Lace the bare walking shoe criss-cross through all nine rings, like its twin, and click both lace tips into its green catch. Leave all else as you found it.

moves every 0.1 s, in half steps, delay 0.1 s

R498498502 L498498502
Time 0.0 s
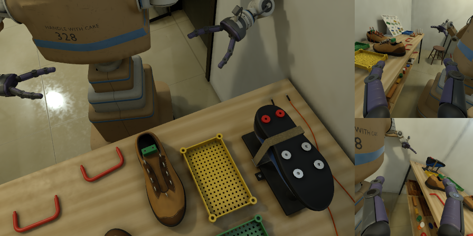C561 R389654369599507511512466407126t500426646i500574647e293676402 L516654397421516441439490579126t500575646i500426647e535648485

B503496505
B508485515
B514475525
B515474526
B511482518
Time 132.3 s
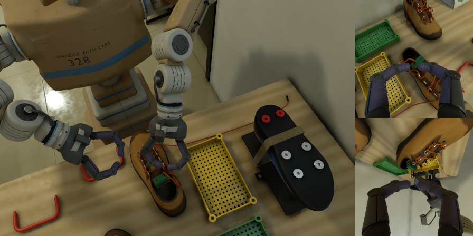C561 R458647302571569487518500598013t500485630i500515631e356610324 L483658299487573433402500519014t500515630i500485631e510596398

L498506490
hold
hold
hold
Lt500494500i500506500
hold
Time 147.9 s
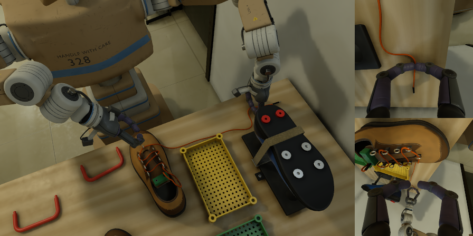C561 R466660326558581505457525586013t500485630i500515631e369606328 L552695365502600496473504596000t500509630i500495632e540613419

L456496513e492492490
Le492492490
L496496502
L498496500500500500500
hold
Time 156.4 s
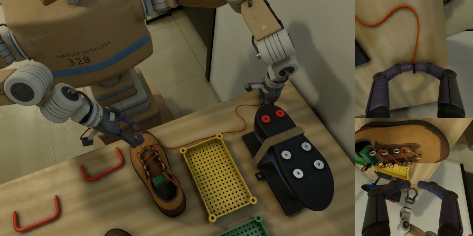C561 R466660326558581505457526586013t500485630i500515631e369606328 L566697368499600500491500600001t500509630i500491631e538616414

Lt500500499i500503498
Lt500499498i500505497
Lt500497499
hold
hold
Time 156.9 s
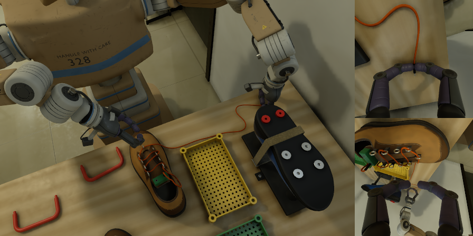C561 R466660326558581505457526586013t500485630i500515631e369606328 L566697368499600500491500600000t500509629i500492630e539616414

L496492504t500498499
L496486502
L496482502
L496478502
L492472504
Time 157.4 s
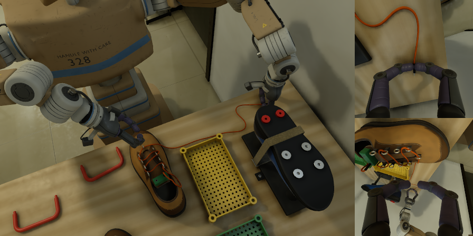C561 R466660326558581505457526586013t500485630i500515631e369606328 L565695368499600500491500600000t500509629i500492630e538614415

L484466504
L478456504
L474454504e488474502
L480466504e488478500
hold
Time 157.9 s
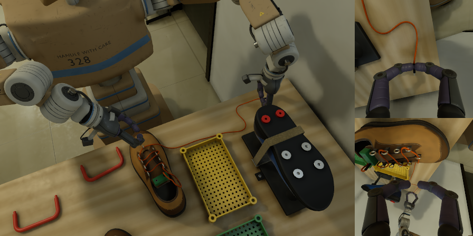C561 R466660326558581505457526586013t500485630i500515631e369606328 L561686369500600500491500600000t500509629i500492630e536608417

hold
hold
R496498502 L472480496498518498500
R494498502 L448462491496536494500
L436454489496544492500
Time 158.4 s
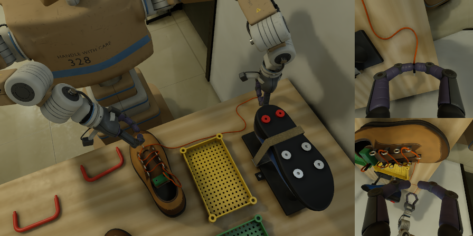C561 R465660326558581505457526586013t500485630i500515631e369606328 L555681367502600498507502600000t500509629i500492630e536605419

L434456489496546494500
L432460487496548494500
L430462483496552492500e476464502
L424464477496556490500e468458497
L418466475496560490500e466462493
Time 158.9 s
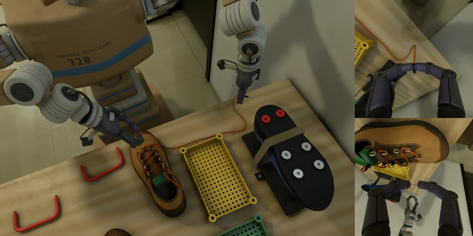C561 R465660326558581505457525586013t500485630i500515631e369606328 L540673363507599493546503589000t500509629i500492630e531596422

L414470471496564490500e468472489
L414472469494568490500
L415472467494572488500
L418476469494572486500
L422482469494574484500
